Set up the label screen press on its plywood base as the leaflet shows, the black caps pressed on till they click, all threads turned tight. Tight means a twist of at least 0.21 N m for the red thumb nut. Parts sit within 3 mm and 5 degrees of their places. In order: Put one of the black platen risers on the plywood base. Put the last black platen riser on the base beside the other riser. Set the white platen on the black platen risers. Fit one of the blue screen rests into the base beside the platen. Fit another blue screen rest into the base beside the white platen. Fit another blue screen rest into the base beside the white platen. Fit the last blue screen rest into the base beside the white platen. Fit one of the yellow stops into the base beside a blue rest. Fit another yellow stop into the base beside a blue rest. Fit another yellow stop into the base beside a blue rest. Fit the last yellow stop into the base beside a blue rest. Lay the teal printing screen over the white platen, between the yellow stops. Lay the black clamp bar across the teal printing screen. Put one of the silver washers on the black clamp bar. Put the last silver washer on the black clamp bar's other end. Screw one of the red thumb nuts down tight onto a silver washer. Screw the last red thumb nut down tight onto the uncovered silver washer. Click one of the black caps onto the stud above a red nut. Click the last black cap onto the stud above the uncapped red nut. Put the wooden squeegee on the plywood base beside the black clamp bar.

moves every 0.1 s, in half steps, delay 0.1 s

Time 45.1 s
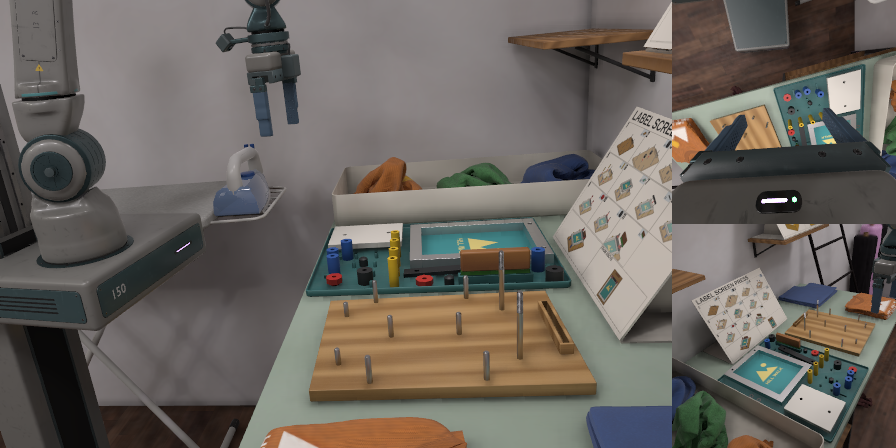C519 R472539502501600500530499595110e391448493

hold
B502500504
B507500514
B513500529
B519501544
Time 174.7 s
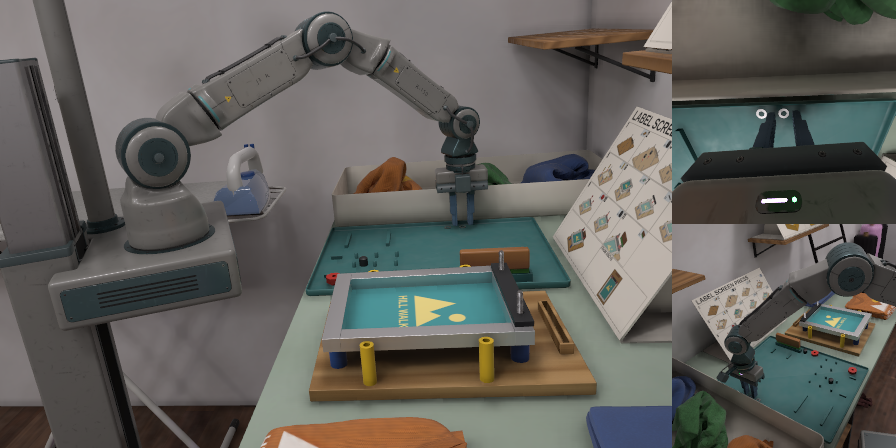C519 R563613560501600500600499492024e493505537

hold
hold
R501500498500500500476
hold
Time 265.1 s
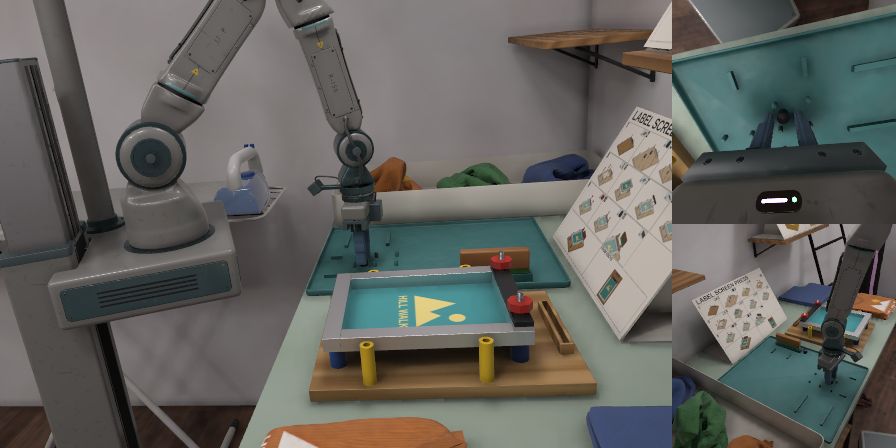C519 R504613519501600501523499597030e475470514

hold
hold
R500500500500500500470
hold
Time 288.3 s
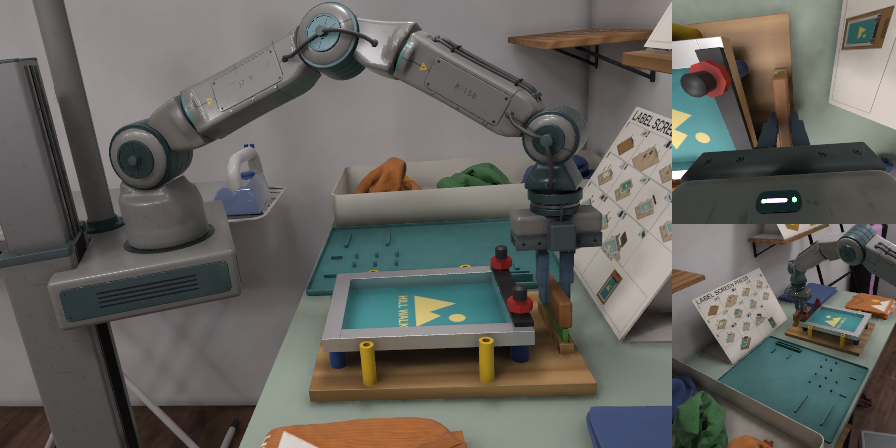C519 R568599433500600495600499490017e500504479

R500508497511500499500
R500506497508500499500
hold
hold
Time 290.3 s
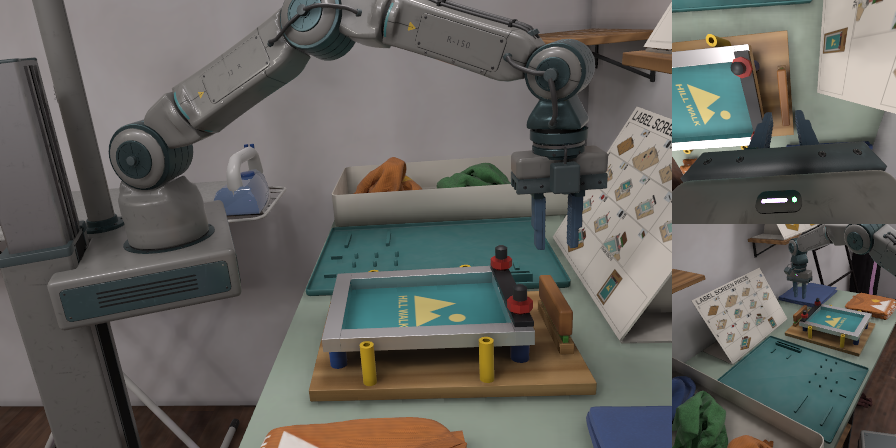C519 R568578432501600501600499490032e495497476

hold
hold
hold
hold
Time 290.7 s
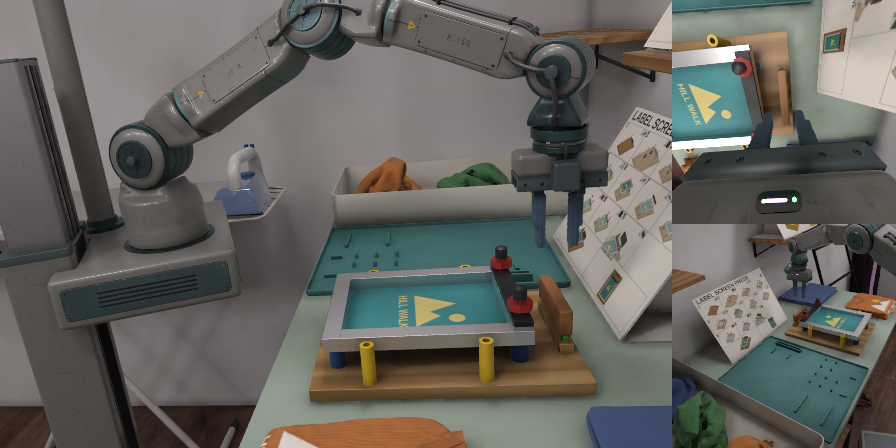C519 R568577432501600501600499490032e495496476

hold
hold
hold
hold
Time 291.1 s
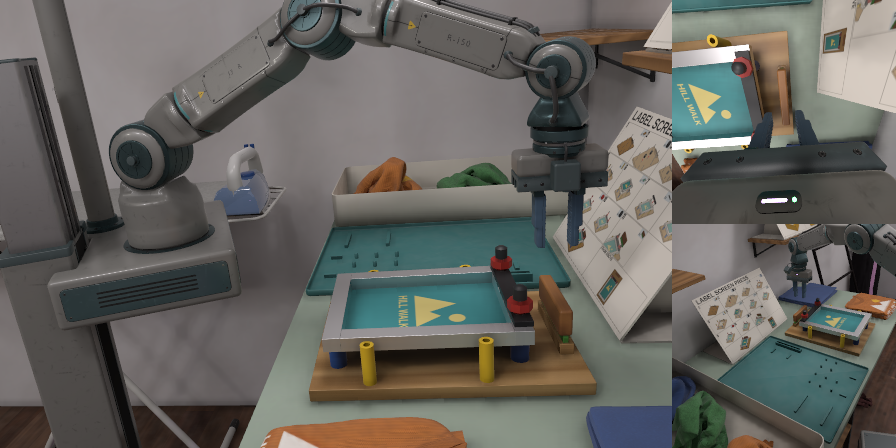C519 R568577432501600501600499490032e495496476

done
